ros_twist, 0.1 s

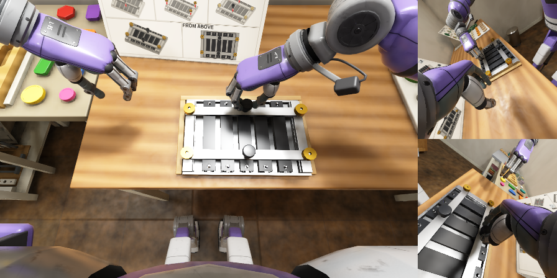R 361 -89 65, 0 0 -100, 8 100 0, 19, tips 15 30 125, 24 64 125, 6 65 125, -10 43 56. L 348 184 127, 0 0 -100, -6 100 0, 36, tips 15 -21 125, 24 -72 125, 6 -72 126, -10 -40 66. Base. Head 0 69. Camera 132 0 434, 36 0 -93, 0 -100 0

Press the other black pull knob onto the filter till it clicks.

right_twist: {linear: {x: 0.000, y: -0.002, z: -0.016}, angular: {x: 0.00, y: 0.00, z: 0.00}}
right_gripper: {position: 0.004}
right_thumb: {thumb_x: 0.000, thumb_y: 0.000, thumb_z: 0.000}
right_index: {index_x: 0.000, index_y: 0.000, index_z: 0.000}
right_middle: {middle_x: 0.000, middle_y: 0.000, middle_z: 0.000}
right_ring: {ring_x: 0.000, ring_y: 0.000, ring_z: 0.000}
left_twist: {linear: {x: 0.000, y: 0.000, z: 0.000}, angular: {x: 0.00, y: 0.00, z: 0.00}}
left_gripper: {position: 0.037}
left_thumb: {thumb_x: 0.000, thumb_y: 0.000, thumb_z: 0.000}
left_index: {index_x: 0.000, index_y: 0.000, index_z: 0.000}
left_middle: {middle_x: 0.000, middle_y: 0.000, middle_z: 0.000}
left_ring: {ring_x: 0.000, ring_y: 0.000, ring_z: 0.000}
cmd_vel: {linear: {x: 0.000, y: 0.000}, angular: {z: 0.00}}
head: {pan: 0.00, tilt: 0.00}
